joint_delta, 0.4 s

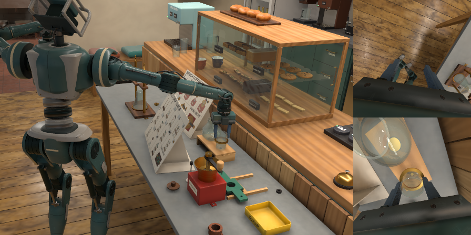R joints 97 108 -118 56 100 -71 -70, 121 -770 124, -1 0 -100, 29 -96 0, 53. L joints 107 58 -93 105 -79 98 -95, 441 283 337, 1 1 -100, 62 -79 0, 65. Torso joints 432. Base. Camera -1574 -834 982, 90 16 -42, 18 -98 3

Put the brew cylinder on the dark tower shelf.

R500500500500500500500492 B500500500
